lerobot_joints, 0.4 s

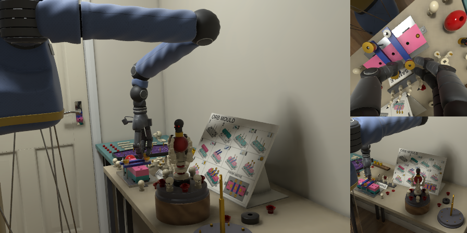R joints 88 8 -113 117 -69 -12 146, 512 105 104, 1 2 -100, 63 78 2, 26, tips 0 -25 177, 15 24 178, -15 24 178. Torso joints 837. Base. Camera 53 -1442 505, 37 92 -15, 92 -38 -5
{"j1.pos": 88.4, "j2.pos": 8.2, "j3.pos": -112.6, "j4.pos": 116.7, "j5.pos": -69.1, "j6.pos": -12.4, "j7.pos": 145.5, "grip.pos": 17, "thumb_x.pos": 0.0, "thumb_y.pos": -25.0, "thumb_z.pos": 176.8, "index_x.pos": 15.2, "index_y.pos": 23.6, "index_z.pos": 177.6, "middle_x.pos": -15.2, "middle_y.pos": 23.6, "middle_z.pos": 177.9, "t1.pos": 837.1, "forward.pos": 0.0, "left.pos": 0.0, "turn_left.pos": 0.0}

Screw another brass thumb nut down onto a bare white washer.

{"j1.pos": 91.0, "j2.pos": 7.6, "j3.pos": -115.6, "j4.pos": 116.5, "j5.pos": -64.9, "j6.pos": -10.3, "j7.pos": 101.2, "grip.pos": 17, "thumb_x.pos": 0.0, "thumb_y.pos": -25.1, "thumb_z.pos": 176.7, "index_x.pos": 15.2, "index_y.pos": 23.1, "index_z.pos": 177.5, "middle_x.pos": -15.2, "middle_y.pos": 23.7, "middle_z.pos": 177.9, "t1.pos": 838.8, "forward.pos": 0.0, "left.pos": 0.0, "turn_left.pos": 0.0}
